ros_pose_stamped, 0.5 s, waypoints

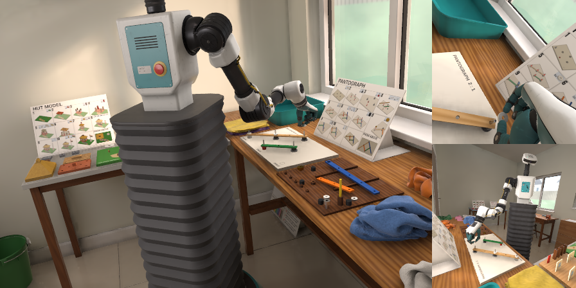R 560 -353 84, -2 4 -100, 92 -40 -3, 6, tips 18 31 107, 18 60 108, 7 44 68, -10 41 61, -21 40 55. Base. Camera -1090 -656 634, 85 40 -34, 38 -92 -12
pose: {position: {x: 0.5596, y: -0.3528, z: 0.0838}, orientation: {x: -0.835, y: -0.550, z: -0.003, w: 0.021}}
gripper: {position: 0.0064}
thumb: {thumb_x: 0.0175, thumb_y: 0.0306, thumb_z: 0.1072}
index: {index_x: 0.0180, index_y: 0.0604, index_z: 0.1082}
middle: {middle_x: 0.0066, middle_y: 0.0437, middle_z: 0.0680}
ring: {ring_x: -0.0100, ring_y: 0.0412, ring_z: 0.0608}
little: {little_x: -0.0212, little_y: 0.0402, little_z: 0.0547}
base: {forward: 0.0000, left: 0.0000, turn_left: 0.000}

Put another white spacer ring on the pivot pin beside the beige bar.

pose: {position: {x: 0.5595, y: -0.3511, z: 0.0590}, orientation: {x: -0.833, y: -0.549, z: -0.013, w: 0.062}}
gripper: {position: 0.0037}
thumb: {thumb_x: 0.0172, thumb_y: 0.0318, thumb_z: 0.1062}
index: {index_x: 0.0186, index_y: 0.0570, index_z: 0.1067}
middle: {middle_x: 0.0066, middle_y: 0.0437, middle_z: 0.0688}
ring: {ring_x: -0.0101, ring_y: 0.0413, ring_z: 0.0608}
little: {little_x: -0.0208, little_y: 0.0402, little_z: 0.0545}
